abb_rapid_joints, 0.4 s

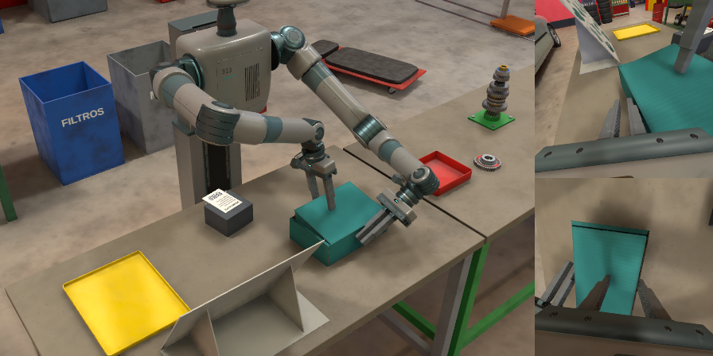R joints 101 15 -114 113 -100 60 8, 538 23 111, 16 13 -98, -99 -2 -17, 62. L joints 52 17 -37 58 92 -86 -78, 702 39 61, -15 -81 -57, -98 18 0, 16. Torso joints 716. Base. Camera 1640 -1025 1266, -66 49 -57, 60 80 -1
T_ROB_R: MoveAbsJ [101.1,15.2,-114.1,112.9,-99.8,60.1,8.3], vmax, fine, tool0;
T_ROB_R: g_MoveTo 62.1;
T_ROB_L: MoveAbsJ [51.6,16.6,-36.9,58.4,92.2,-86.3,-78.4], vmax, fine, tool0;
T_ROB_L: g_MoveTo 15.6;
Set_torso [715.7];
Set_base [0.0,0.0,0.0];

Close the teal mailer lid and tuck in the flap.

T_ROB_R: MoveAbsJ [97.2,15.6,-111.9,103.4,-82.5,61.2,-7.2], vmax, fine, tool0;
T_ROB_R: g_MoveTo 64.5;
T_ROB_L: MoveAbsJ [51.7,16.6,-36.9,58.6,92.3,-86.5,-78.3], vmax, fine, tool0;
T_ROB_L: g_MoveTo 16.1;
Set_base [0.1,0.0,0.0];
